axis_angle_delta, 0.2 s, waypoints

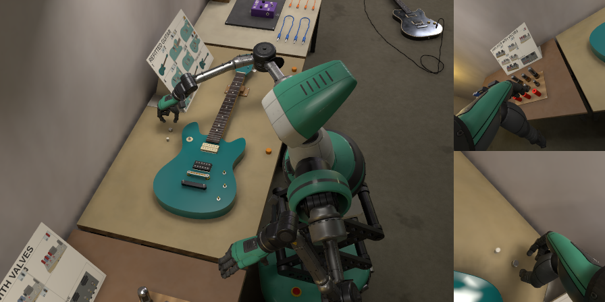R 590 -398 58, -1 -2 -100, 99 -12 -1, 20, tips 15 21 124, 15 68 125, 6 44 74, -10 40 66, -21 39 59. L 337 415 258, 0 0 -100, -100 0 0, 96, tips 15 12 123, 21 -106 124, 4 -106 125, -13 -107 122, -28 -104 102. Base. Camera 393 1038 1400, -2 -68 -74, -100 6 -3

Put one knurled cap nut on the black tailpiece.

right position: 0.0 0.0 -0.3; rotation: -0.44 -0.82 0.36 0.1; gripper: 1.6; thumb: 0.0 0.4 0.0; index: 0.0 -0.1 0.0; middle: 0.1 0.0 0.0; ring: 0.0 0.0 0.0; little: 0.1 0.0 0.0
left position: 0.0 0.0 0.0
base: 0.0 0.0 0.0
